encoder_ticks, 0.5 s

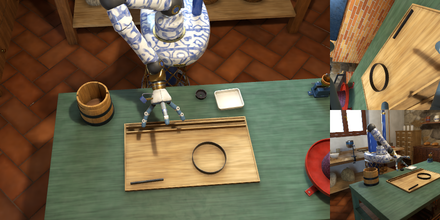R joints 60 54 48 136 -5 -44 135, 561 -58 167, 84 10 -54, -53 -6 -84, 142, tips 0 -101 134, 87 50 135, -87 50 134. Torso joints 582. Base. Camera 1311 -118 1442, -54 4 -84, 8 100 0
2734,2660,2591,3601,1995,1551,3586,142,0,-101,134,87,50,135,-87,50,134,582,0,0,2048

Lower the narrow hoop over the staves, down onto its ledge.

2517,2804,2581,3436,2027,1533,3522,142,0,-100,134,87,50,134,-88,51,134,582,0,0,2048
